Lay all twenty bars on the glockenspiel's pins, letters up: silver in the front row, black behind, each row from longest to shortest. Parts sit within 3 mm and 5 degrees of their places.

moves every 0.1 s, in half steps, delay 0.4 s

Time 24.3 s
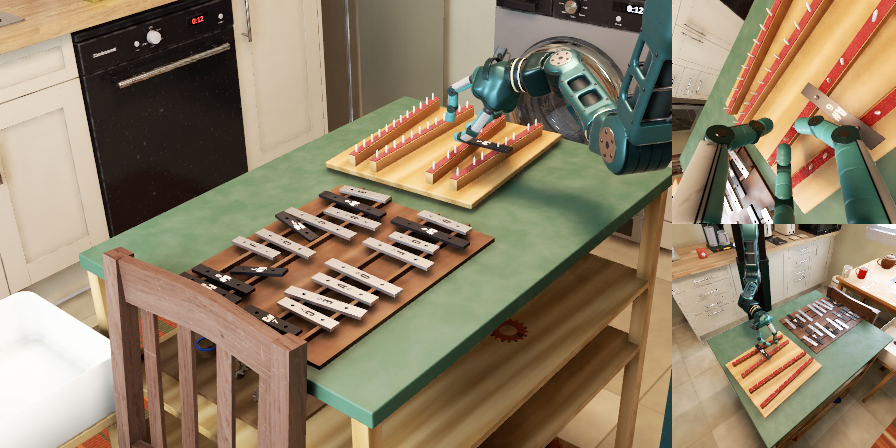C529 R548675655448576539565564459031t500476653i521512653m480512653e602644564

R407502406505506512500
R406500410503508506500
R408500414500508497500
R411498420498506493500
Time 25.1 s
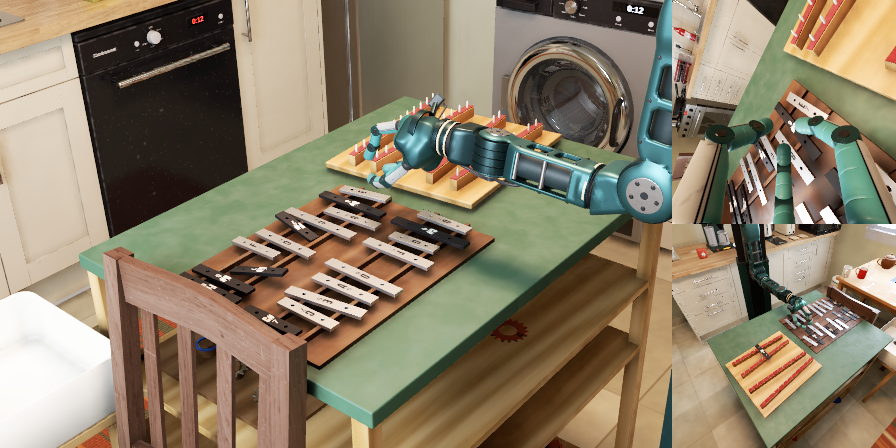C529 R507675616439561551548579463031t500476653i521512653m480512653e603649539

R413500424482494481500
R411498425481490480500
R410496427481486480500
R411498428481484480500
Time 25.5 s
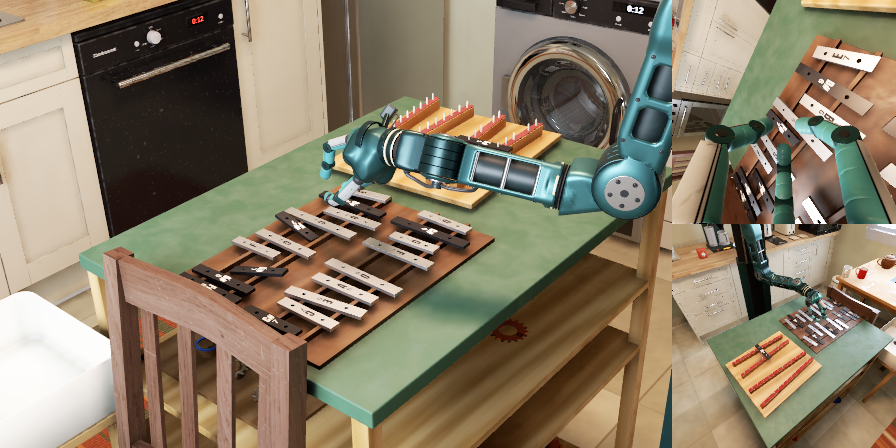C529 R491675601445568548553573457031t500476653i521512653m480512653e593647541

R419506435479482478500
R432518444478482477500
R457532458479486478500
R480544471481490480500
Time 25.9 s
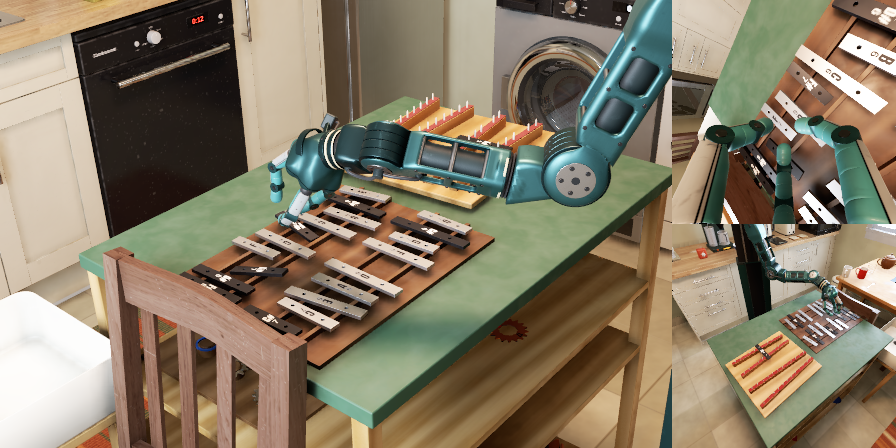C529 R470675582455583533568556452031t500476653i521512653m480512653e575642542

R496542483485494484500
R502530491488496489500
R504516496
R503504500499500499500
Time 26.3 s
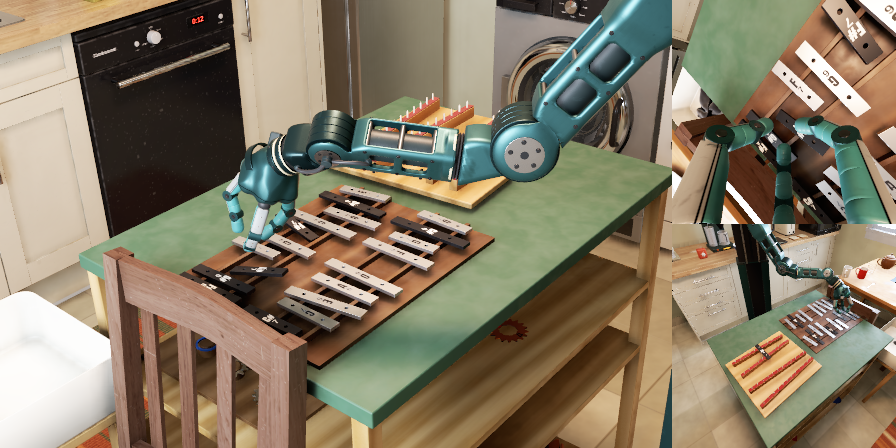C529 R458681570467593515581536454031t500476653i521512653m480512653e557632543

hold
hold
R503504503500500503500
R506510503499500504500
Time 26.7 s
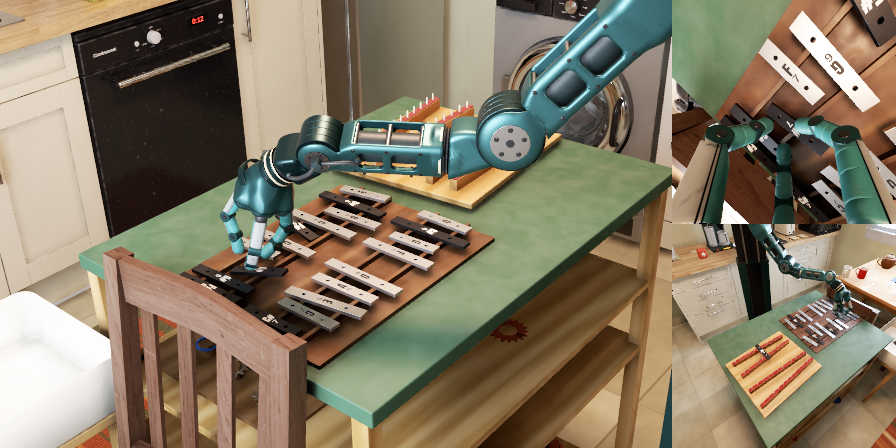C529 R458687568474596508584527454031t500476653i521512653m480512653e553629544

R504514501
R501516501499500501500
R500516500
R500514500
hold
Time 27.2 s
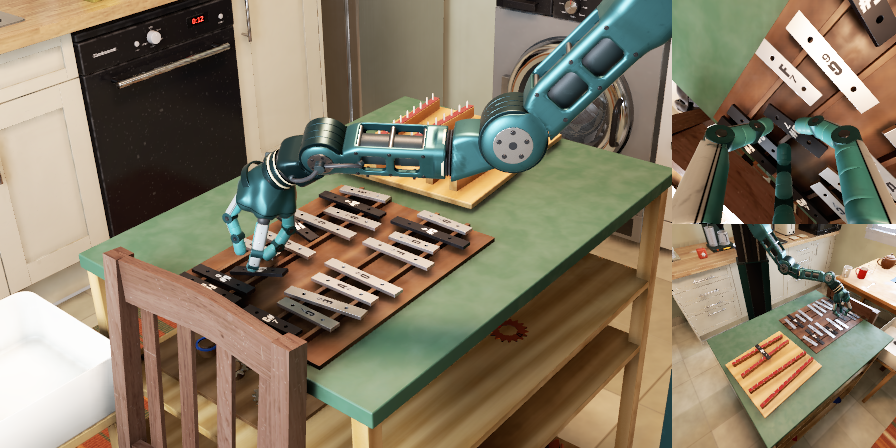C529 R459688568472596508584528453031t500476653i521512653m480512653e554630544

hold
R501502499
hold
Rt500504500i498499500m503498500
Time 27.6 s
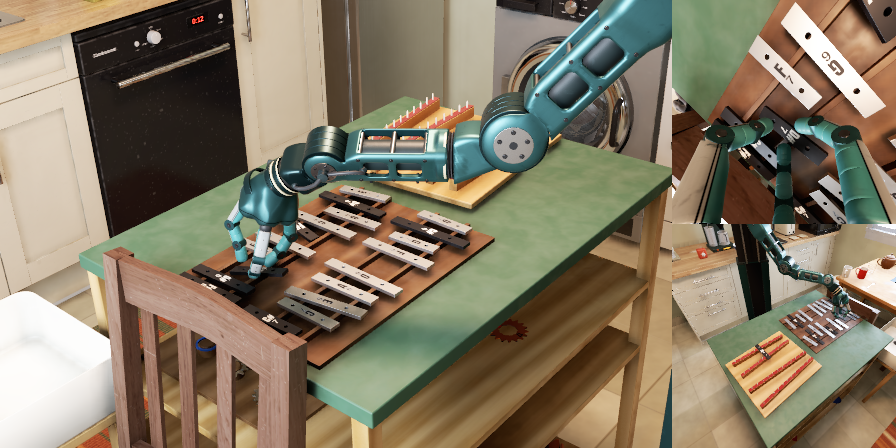C529 R459691568472596507584528453030t500476653i520512652m480512653e554630545

Rt500506500i496498500m505497500
hold
Rt500506500i496498501m505497500
Rt500506500i496498501m505497500
Rt500506500i501500500m501499499
Rt500506500
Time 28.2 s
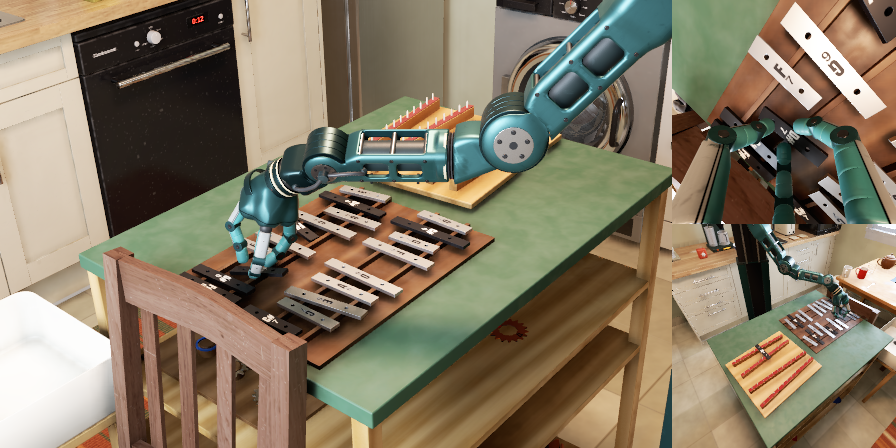C529 R459691568472596507584528453025t500480653i518510652m482511653e554630545

Rt500506500
Rt500506500
Rt500501499i499499500m502499500
Rt500504497i493496497m508496497
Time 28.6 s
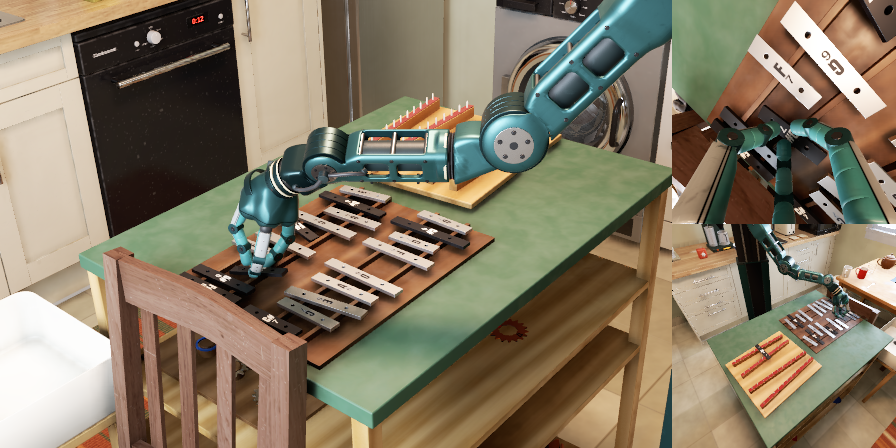C529 R459691568472596507584528453016t500487653i516509653m485509654e554630545

hold
Rt500504498i493496497
Rt500503499i493496497m507496497
Rt500503499i492495497m508495496
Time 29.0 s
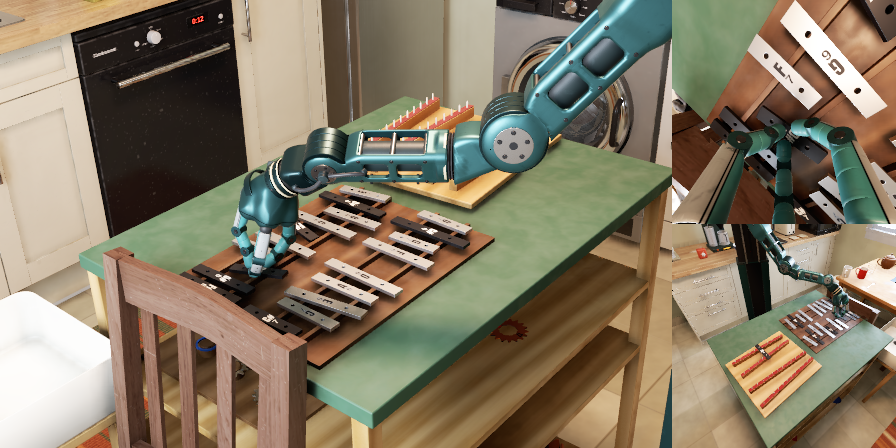C529 R459691568472596507584528453012t500493653i516509652m485509652e554630545

Rt500503499i491495496m510495495
Rt500503498i490494495m511494494
Ri489493494m512493493
Rt500503498i488493493m513493493
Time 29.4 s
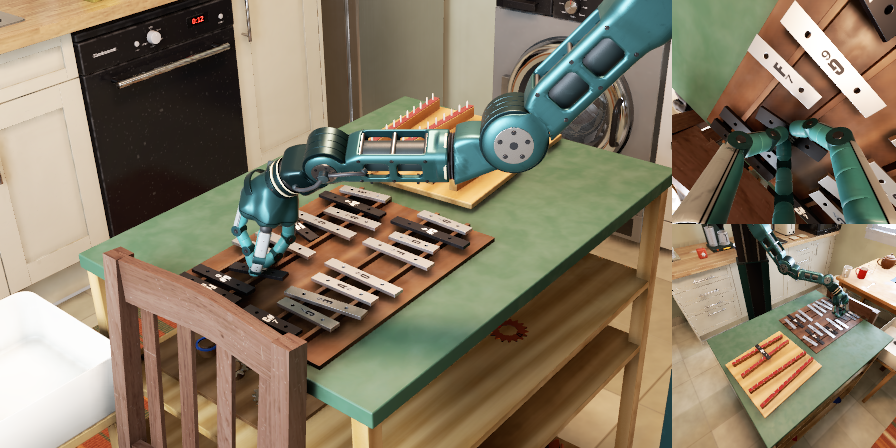C529 R459691568472596507584528453007t500497650i514508652m486508652e554630545

Ri487492493m514492492
Rt500503498i486492492m515491491
Rt500503498i485491491m516491490
Rt500503498i484490490m517490490
Rt500503498i483490490m518490489
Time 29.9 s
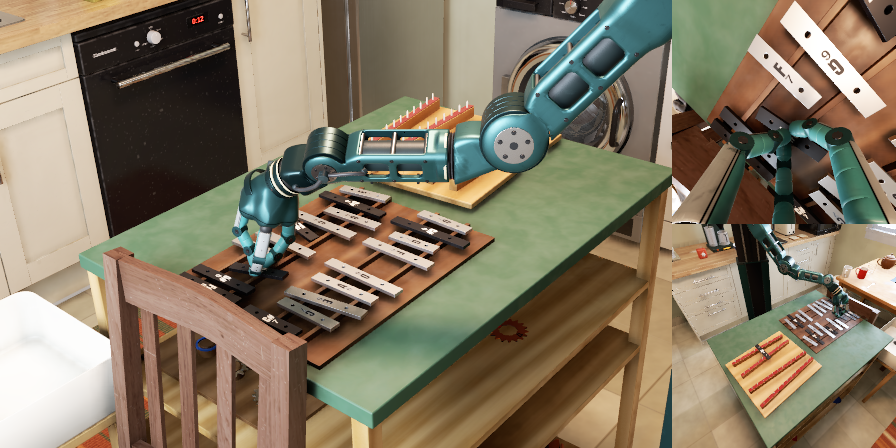C529 R459691568472596507584528453005t500500648i514508652m486508652e554630545

Rt500503498i482489489m519489488
Rt500503498i481489488m520488487
Rt500503498i480488487m521488486
Rt500503498i479488486m522487485
Ri478487485m523487484
Rt500502499i477487485m524486484
Ri476486484m525486483
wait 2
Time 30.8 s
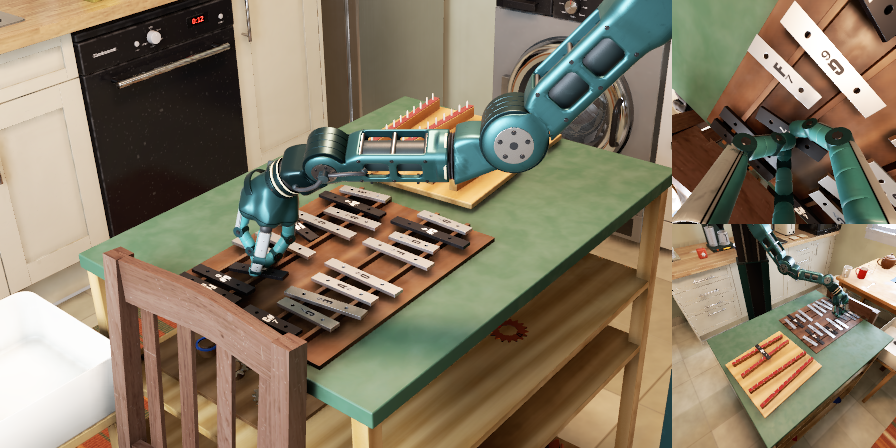C529 R459691568472596507584528453010t500507644i514508652m486508652e554630545

hold
R500486503503502506500
R502468504509504511500
R506448511515508519500
R515434525520514526500
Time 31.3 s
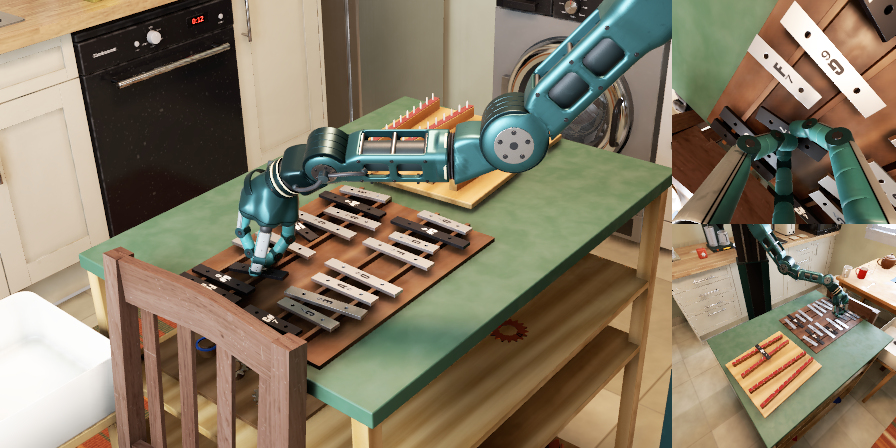C529 R459691568472596507584528453011t500509643i514508652m486508652e554630545

R541432545522520533500
R563440562524522536500
R580460572526518534500
R589474578524512533500
